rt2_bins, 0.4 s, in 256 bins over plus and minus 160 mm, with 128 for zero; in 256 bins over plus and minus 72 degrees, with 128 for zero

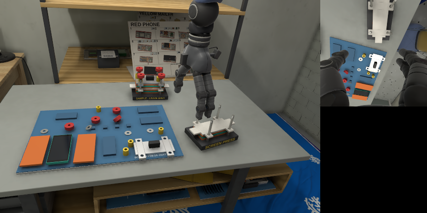R 610 -184 165, 0 -1 -100, -98 21 0, 139, tips 0 -82 176, 15 80 178, -15 79 178. Base. Camera 170 296 522, 66 -54 -52, -60 -80 7

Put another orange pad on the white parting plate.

0 156 199 129 128 128 124 24 128 129 128 128 128 128 128 128 128 128 128 128
